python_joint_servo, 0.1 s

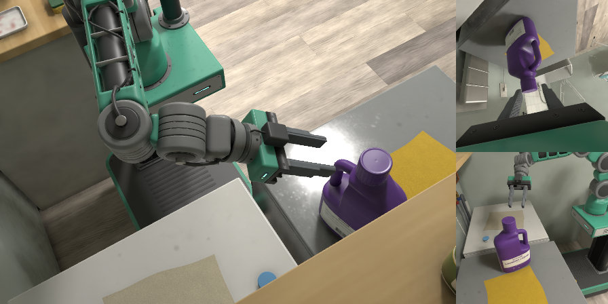R joints 15 12 36 58 -75 29 -18, 625 153 311, 30 79 -53, -93 36 0, 49. Torso joints 529. Camera 933 -140 1007, -49 20 -85, 49 87 -8
arm.servo_j([0.264, 0.201, 0.629, 1.017, -1.308, 0.505, -0.318])
arm.gripper.move(0.049)
torso.move(0.529)

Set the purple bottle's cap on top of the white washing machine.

arm.servo_j([0.209, 0.264, 0.605, 0.967, -1.263, 0.494, -0.301])
arm.gripper.move(0.079)
